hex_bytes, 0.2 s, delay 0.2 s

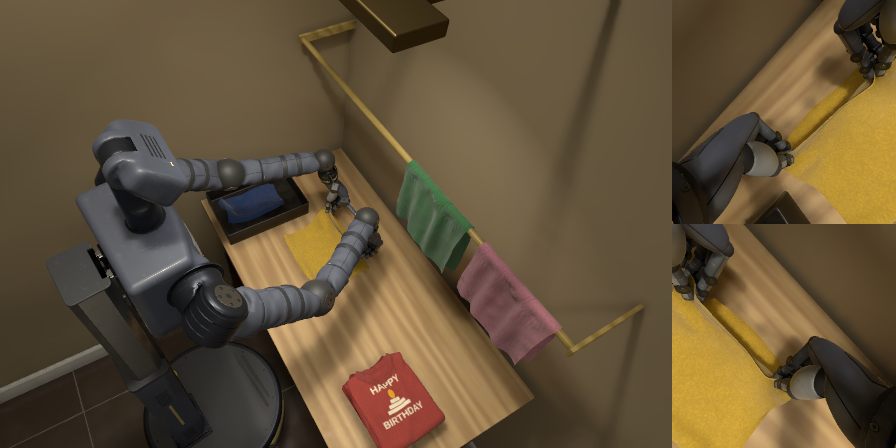R 128 1374 903, -37 91 -21, 67 41 62, 0, tips 15 41 125, 22 50 126, 3 49 126, -12 47 122, -27 49 109. L 36 1374 1069, -37 91 -21, -88 -41 -24, 0, tips 16 -41 125, 22 -51 126, 3 -47 126, -13 -47 122, -28 -49 109. Base. Camera 2248, 3 81 59, 100 -4 0

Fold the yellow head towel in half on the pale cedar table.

7EB84684C7C3833810FFF8008008008008008008008008008008008008008008007F37B684F8358257DAFFF800800800800800800800800800800800800800800800800800800
